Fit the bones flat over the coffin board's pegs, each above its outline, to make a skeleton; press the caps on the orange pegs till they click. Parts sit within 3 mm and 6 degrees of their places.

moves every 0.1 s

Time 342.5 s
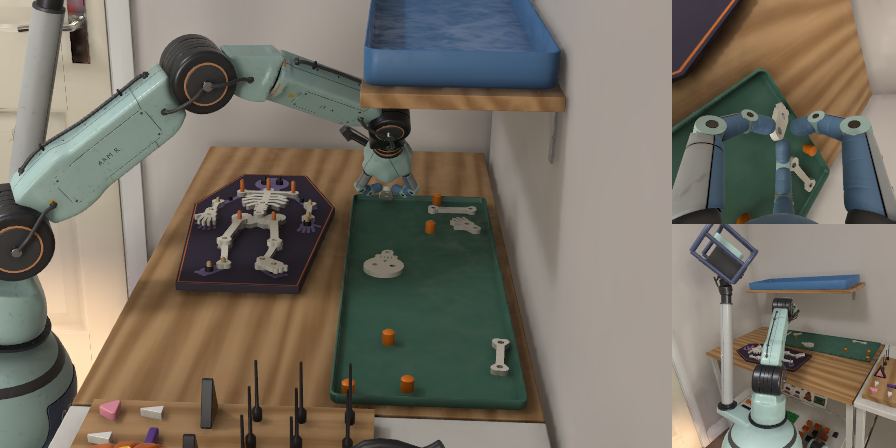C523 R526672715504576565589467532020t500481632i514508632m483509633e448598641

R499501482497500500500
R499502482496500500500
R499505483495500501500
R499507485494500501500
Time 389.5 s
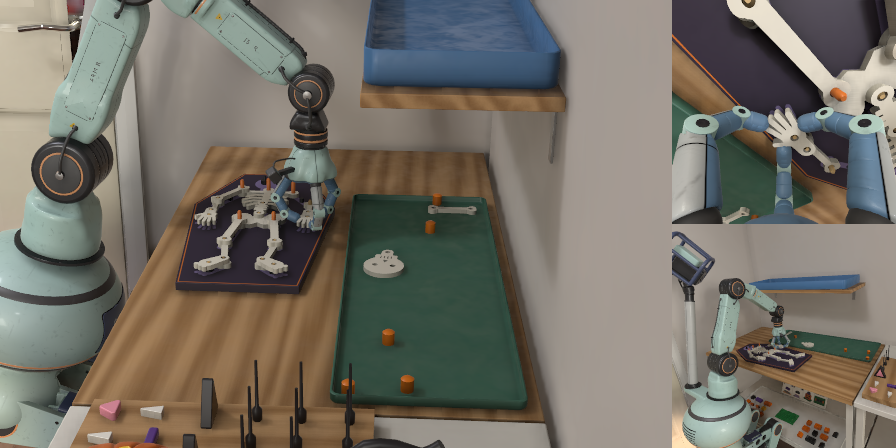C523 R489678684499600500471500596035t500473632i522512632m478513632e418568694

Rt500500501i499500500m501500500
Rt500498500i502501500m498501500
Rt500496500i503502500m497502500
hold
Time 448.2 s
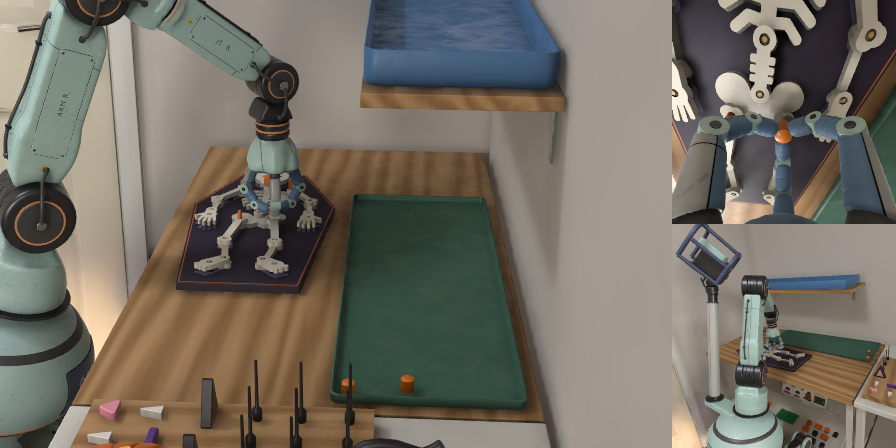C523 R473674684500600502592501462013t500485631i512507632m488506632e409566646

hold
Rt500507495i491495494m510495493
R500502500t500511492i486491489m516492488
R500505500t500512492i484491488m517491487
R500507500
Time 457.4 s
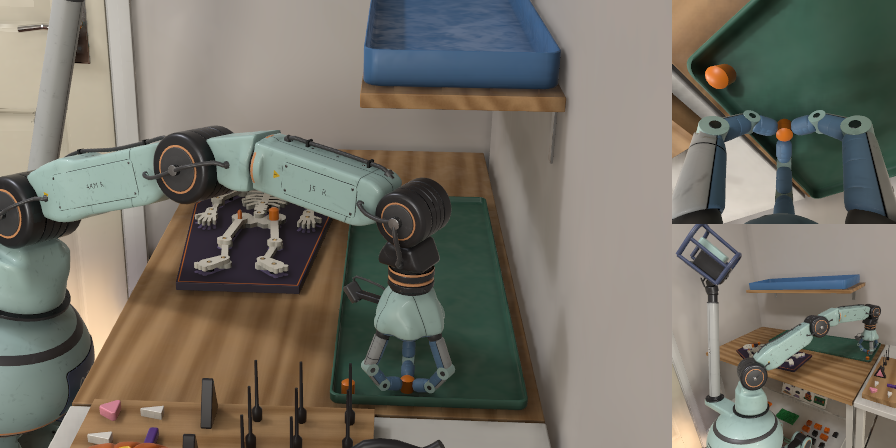C523 R526681551500600500590500543019t500483632i515509632m485509633e453620599

Rt500503500i496498500m504497500
Rt500500499i498499499m502499499
Rt500502497i495497496m505497496
Rt500505496i492495494m508496493
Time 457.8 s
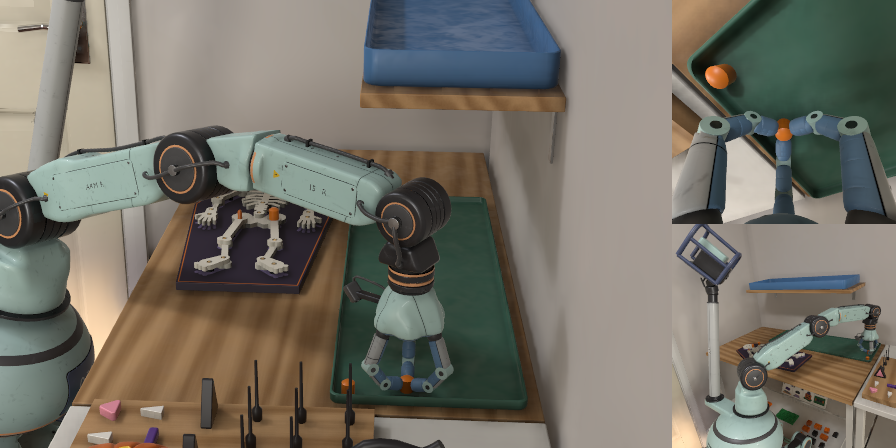C523 R526681551500600500590500543014t500485632i513507632m487507633e453620599

Rt500506496i492495494m509496493
hold
Rm507496495
Ri492496495
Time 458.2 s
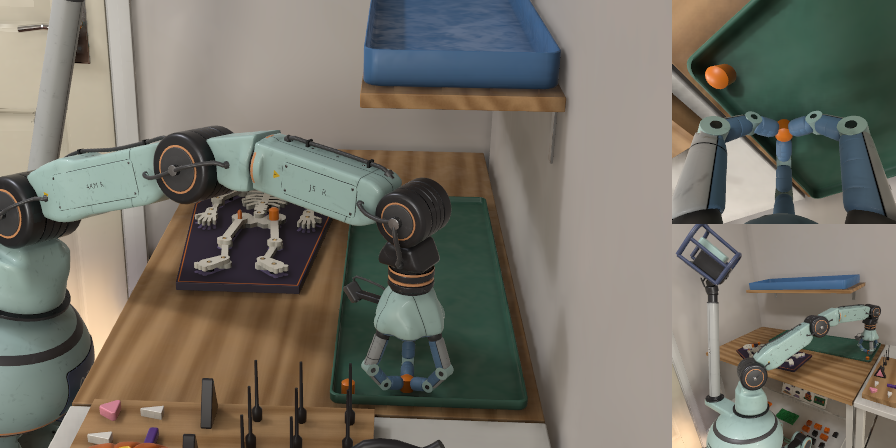C523 R526681551500600500590500543013t500485631i513507632m488507631e453620599

hold
hold
R500496500
R499491501
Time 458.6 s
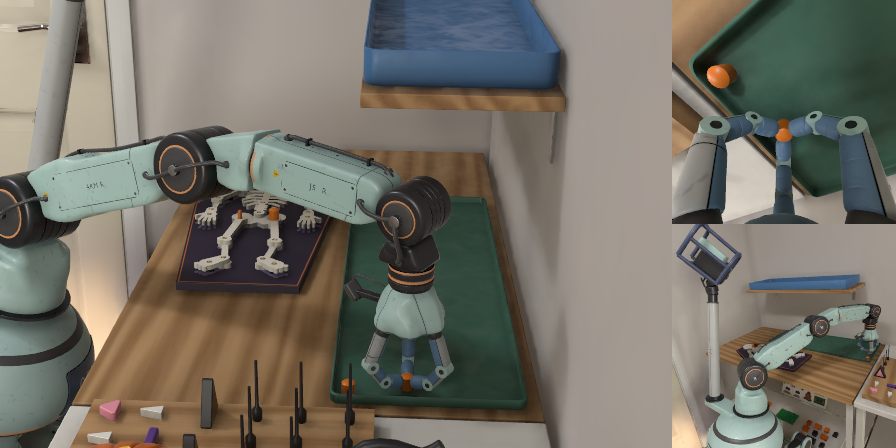C523 R526680551500600500590500543013t500485631i513507632m488507631e453620599

R497488506
R493489515
R487493528
R480497541
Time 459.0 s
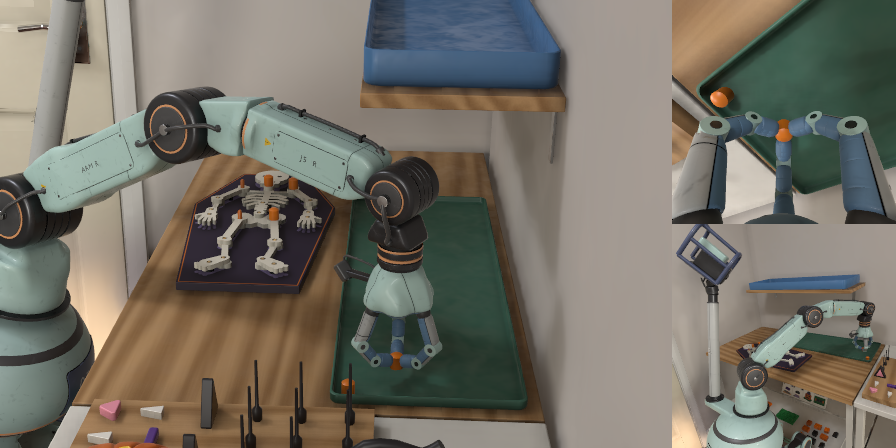C523 R521676560501600500590499543013t500485631i513507632m488507631e450607605

R477499547
R476499549
R475498548
R475497548501499501500
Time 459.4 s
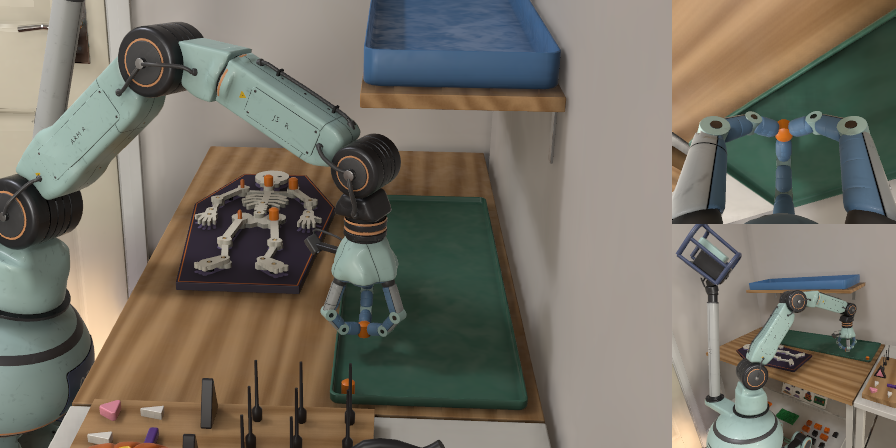C523 R510676581501600500590499543013t500485631i513507632m488507631e439587620

R476498549
R476500549
R476500549
R476499549
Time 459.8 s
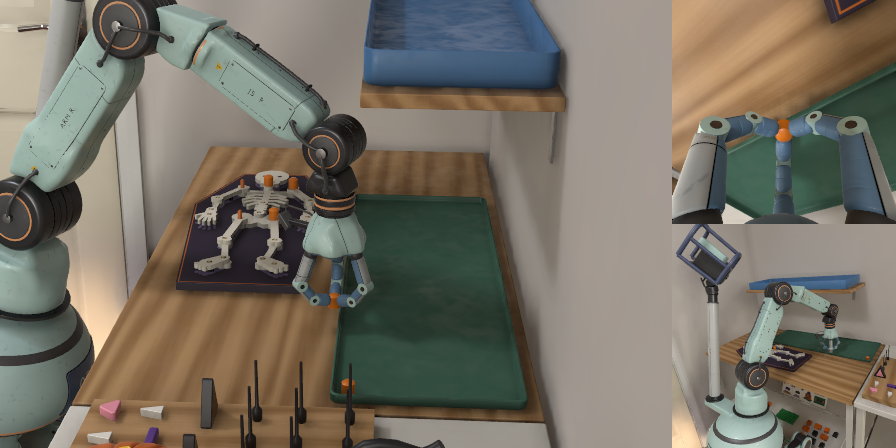C523 R499675603501600500590499544013t500485631i513507632m488507631e428576631

R476499549
R476499548
R477495547501499501500
R477490548
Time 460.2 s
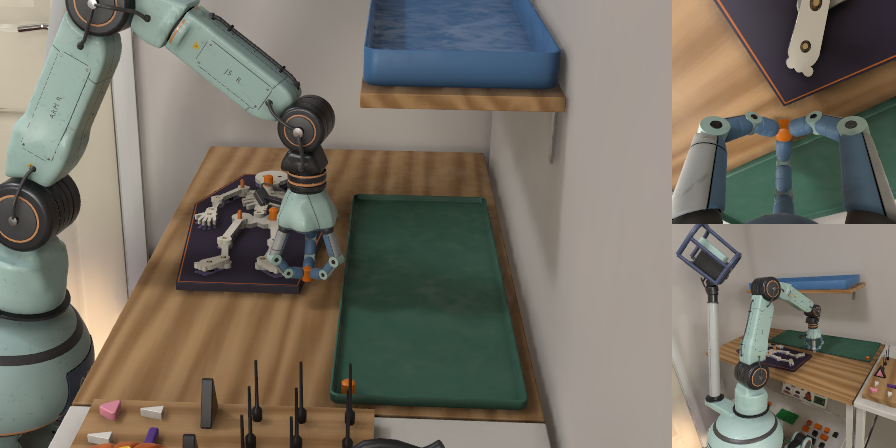C523 R489674624500600500590500544013t500485631i513507632m488507631e416569639

R476491548
R476494548
R477497548
R476498549
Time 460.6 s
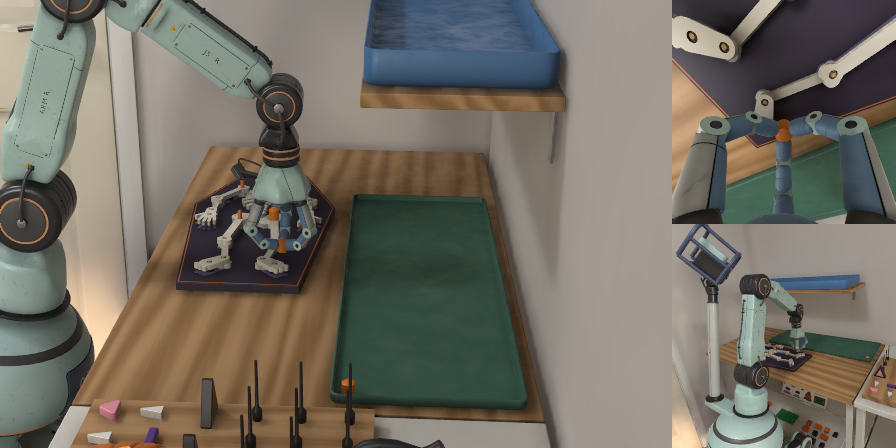C523 R478672645500600500590500544013t500485631i513507632m488507631e405564642

R476499549
R476500550501499501500i492495494m506496496
R477498549
R477496548
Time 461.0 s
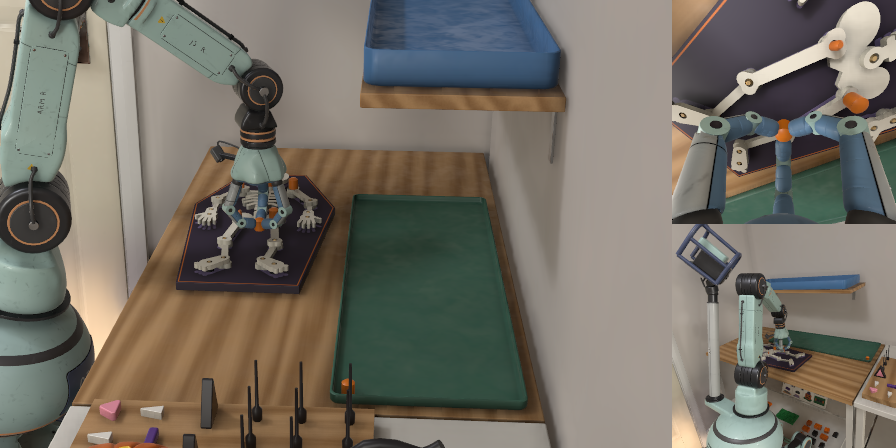C523 R467671667500600500589500545013t500485631i513507631m488506631e398563642

R478492547
R480490543
R484494534501499500500
R490500522
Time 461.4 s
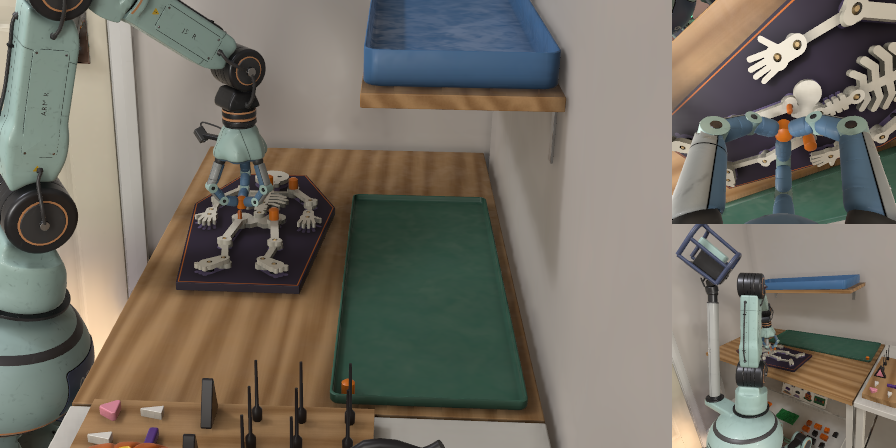C523 R458668683501600500589499546013t500485631i513507631m488506631e396562640

R495501512
hold
hold
hold
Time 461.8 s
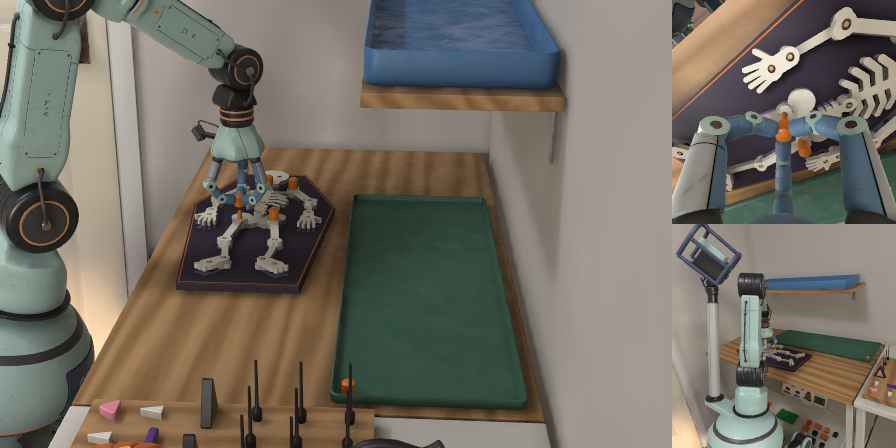C523 R458668685500600501589499546013t500485631i513507631m488506631e397562640

R501502500501501501500
R501504501
R500505501
R500504500500500501500
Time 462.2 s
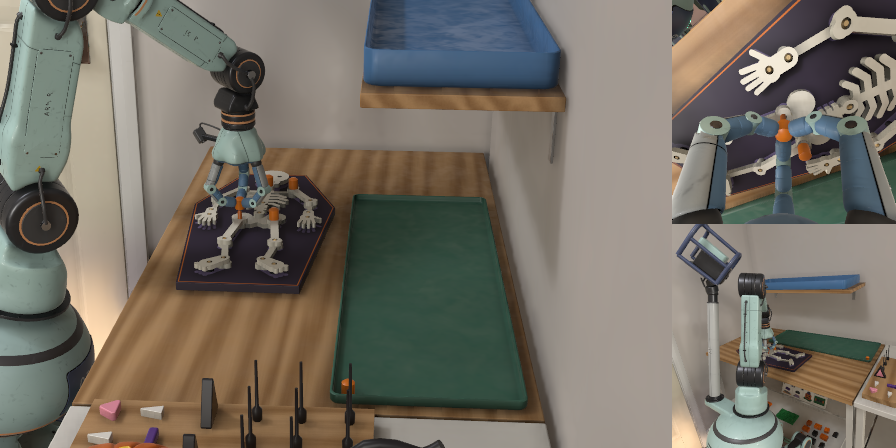C523 R458670685499600502589500545013t500485631i513507631m488506631e398563641

R500505500
R500507500
R500507500
R500506500
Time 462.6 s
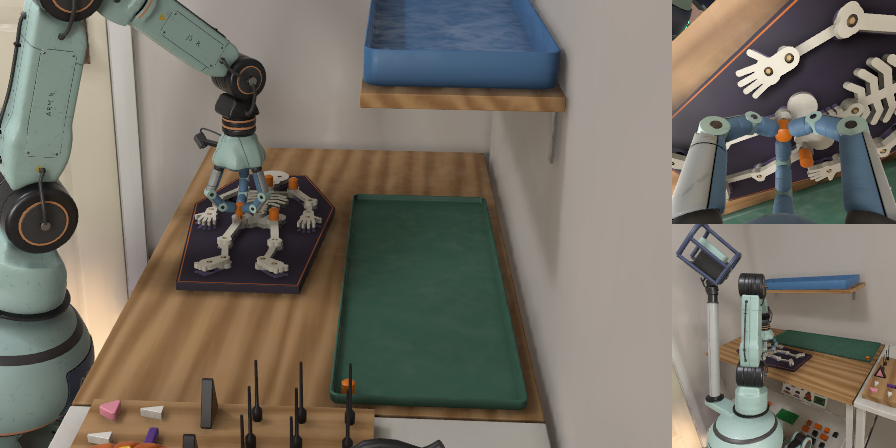C523 R458673685498600502589501545013t500485631i513507631m487506631e399563642

R500504500
hold
hold
R500502500t500507496i491494494m509495495
R500505500t500511493i486491489m514492490
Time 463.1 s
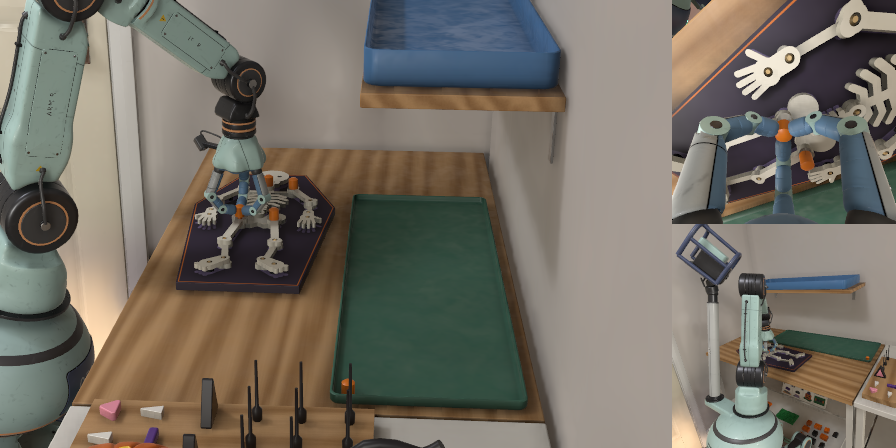C523 R458674685498600502589501545013t500485631i513507631m488506632e400563642

R500507500t500512492i484491487m515491488
R500508500m515491488
R500510500
R500512500m517491487
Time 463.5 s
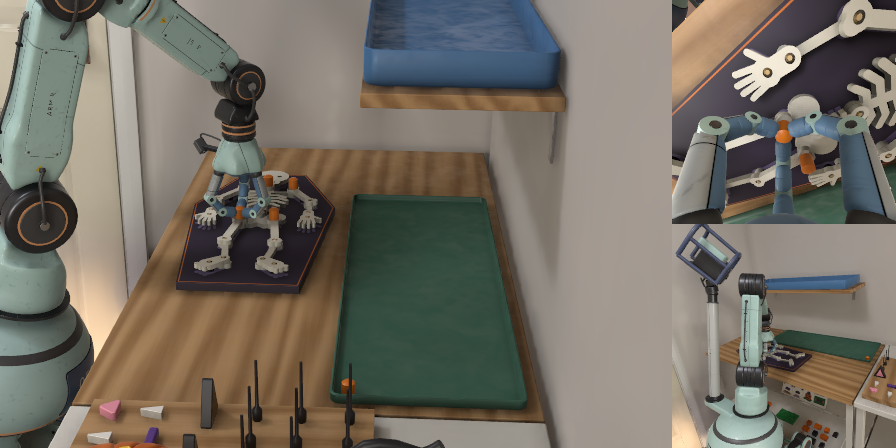C523 R458675685499600502589500545013t500485631i513507630m488506631e401563642

R500512500
hold
R500509500
hold
R500504500
R500499500
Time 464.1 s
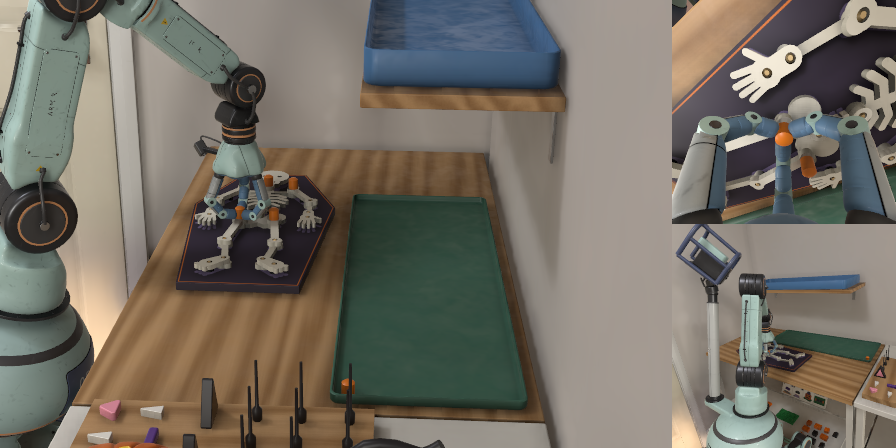C523 R458676685499600502589500545013t500485631i513507630m488506631e401563643

R500496500
R500495501
R500496501
hold
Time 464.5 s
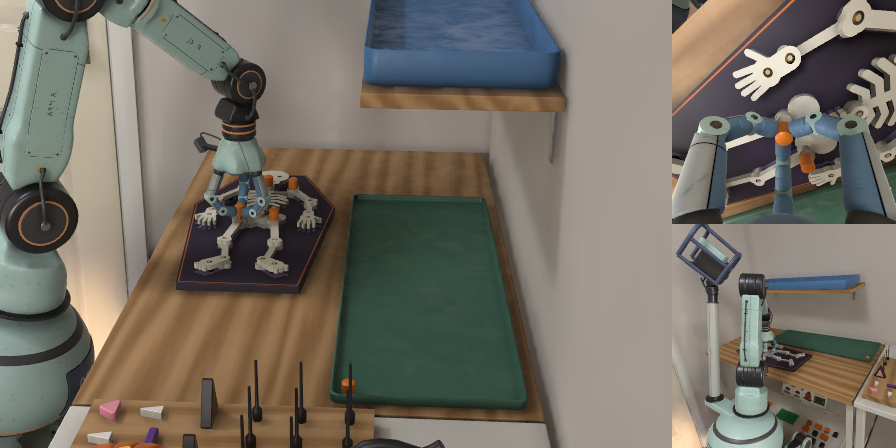C523 R458674685499600502589501545012t500485631i513507631m488506631e400563642

hold
hold
Rt500509495i488494492m513494491
Rt500506497i491495495m509496494
R500498500t500504498i494497497m507497496
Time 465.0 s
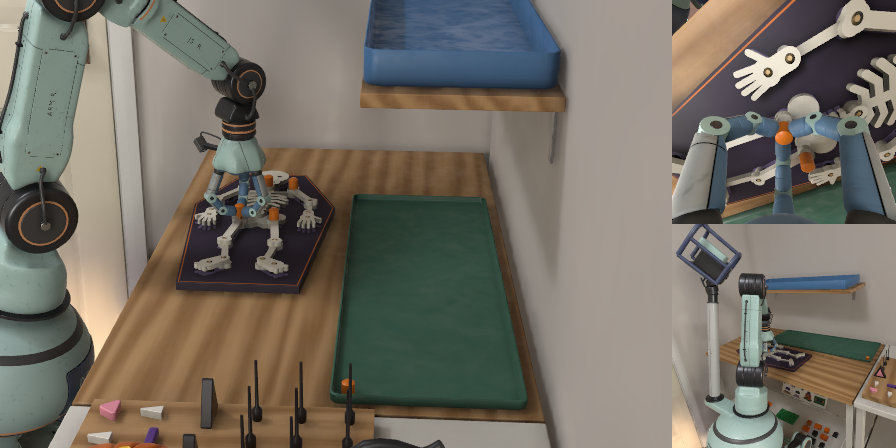C523 R458674685498600502589501545012t500485632i512507631m488506632e400563642

R500497500t500503499i496497498m505498497
R500497500t500502499i497498499m504499498
R500497500t500501499i498499499m503500498
Ri498499499m502500499
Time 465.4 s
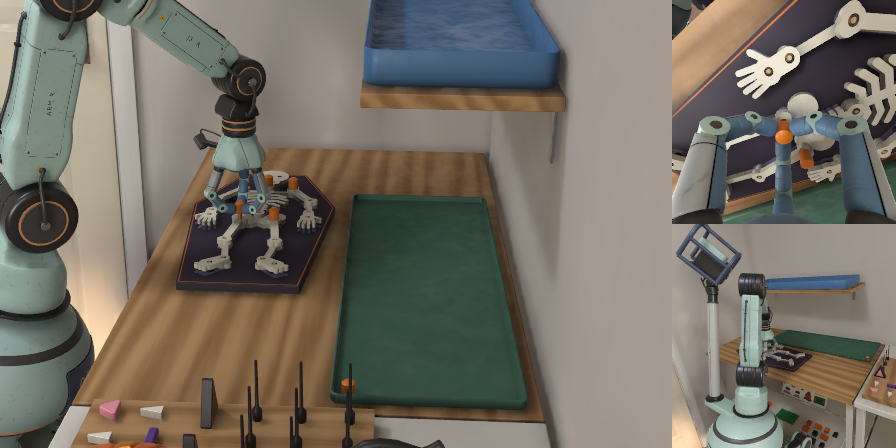C523 R458673685499600502589500545014t500485632i513507632m488506632e400563642

R500499500t500501499i498499499
Ri499499499m501500499
Rt500501500
Rt500499500m501500500
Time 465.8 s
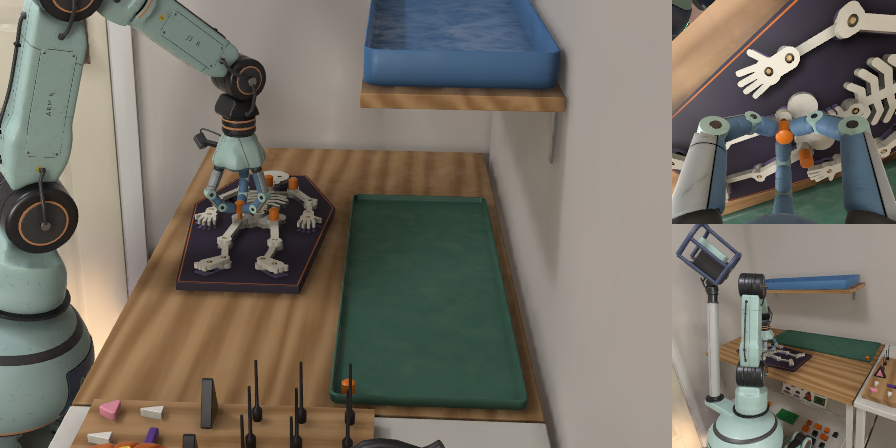C523 R458673685498600502589501545014t500484632i514507632m487507632e399563642

R500502500i499500499
R500504500
Rt500501500
hold
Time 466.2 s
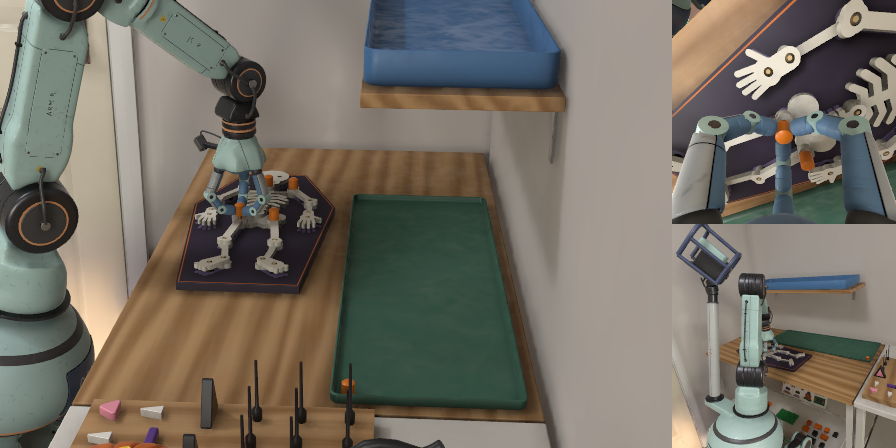C523 R458674685498600502589501545015t500484632i514508632m487507632e400563642

Rm501500500
hold
hold
Ri500499500m500500499
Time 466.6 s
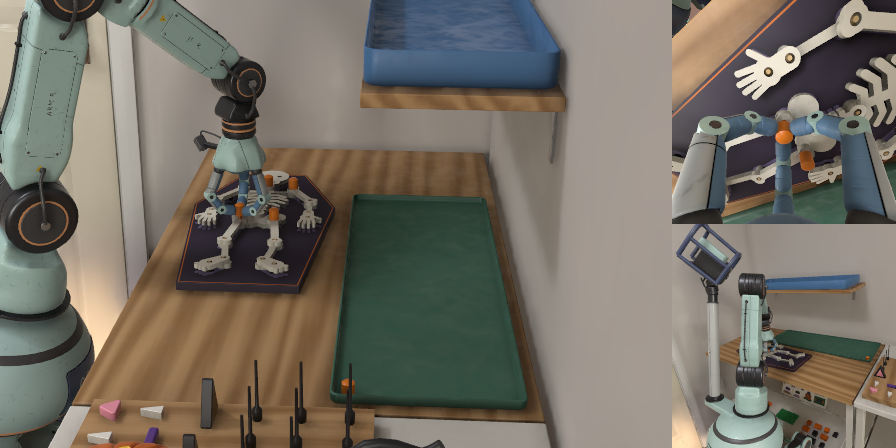C523 R458674685498600502589501545015t500484632i514508632m487507633e400563642

Rt500499500i501500500m499500500
Rt500496500i503502500m497502500
Rt500496500i504502500m497502500
Ri502502500m496503500
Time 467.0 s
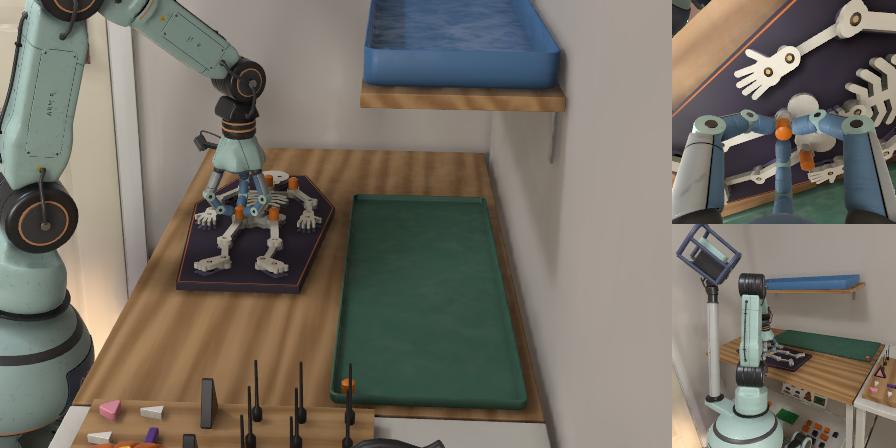C523 R458674685498600502589501545022t500480632i517509632m484508632e400563642

Ri501501500
Rt500499500
hold
R500497500499500499500i501501501
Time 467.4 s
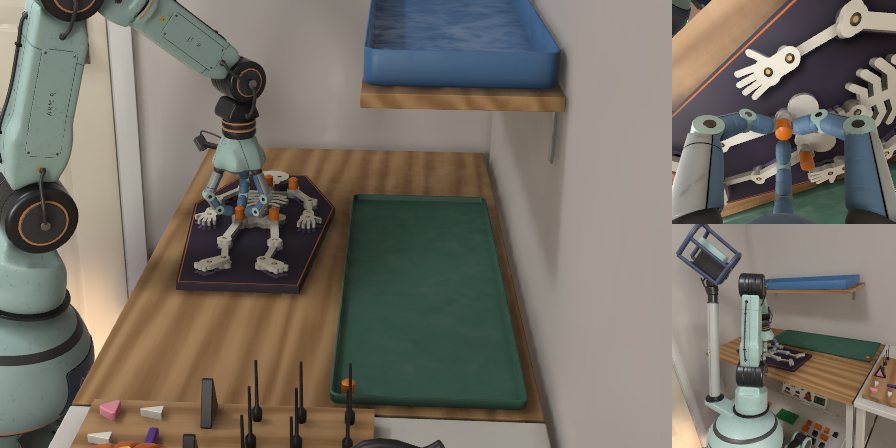C523 R458674685499600502589501545025t500479632i517510632m482510633e400563642

R500494500498500499500
R500492500
R500491500
R500494500
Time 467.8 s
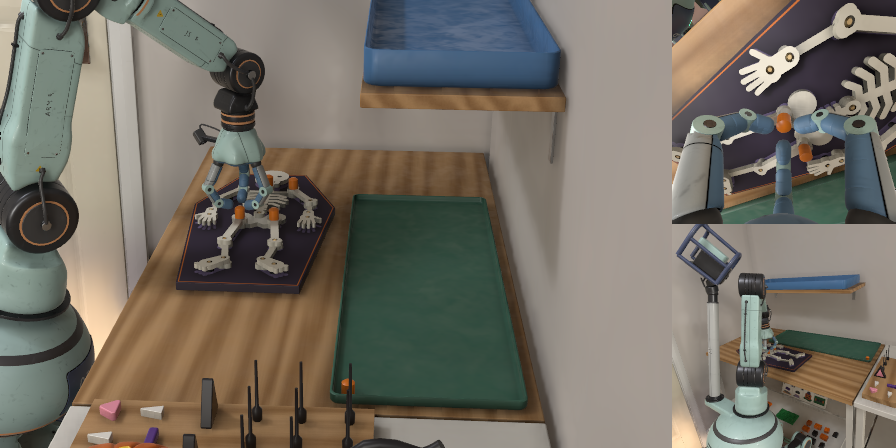C523 R458670685499600500589500545025t500479632i518510633m482510633e399563641

hold
R500500500
Rt500505500i496497500m505498500
hold
Ri495497500
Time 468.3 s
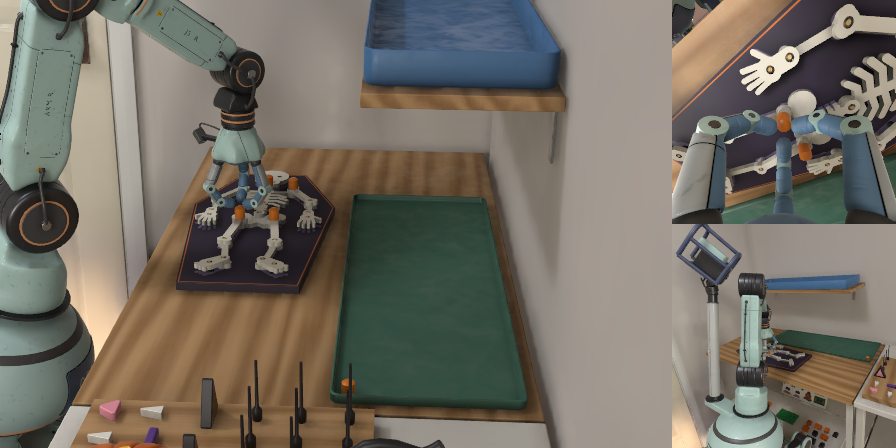C523 R458670685499600500589501545018t500484632i515508633m486508633e398563641

Rt500504500i495498500m504497500
Ri495498500m504497500
Rt500504500i495497500m504497500
Rt500504500i495497500m505498500
